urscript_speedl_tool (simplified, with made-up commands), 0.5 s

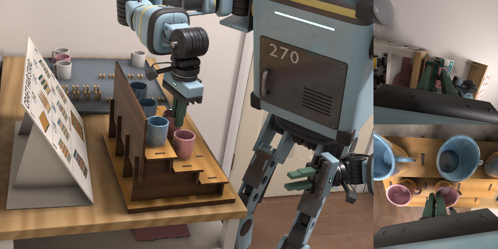R 44 569 1111, -2 100 3, -55 -4 84, 5. L 344 666 1036, -90 -1 -43, 1 -100 1, 24. Base. Camera 724, 5 46 89, 99 -12 0

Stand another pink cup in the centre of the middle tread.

right: speedl(in_tool([-0.002, 0.001, 0.011, 0.00, 0.00, -0.02]), a=5)
right: rq_move(255)
left: speedl(in_tool([0.000, 0.000, 0.000, 0.00, 0.00, 0.00]), a=5)
left: rq_move(199)
set_base([0.000, 0.000, 0.000])
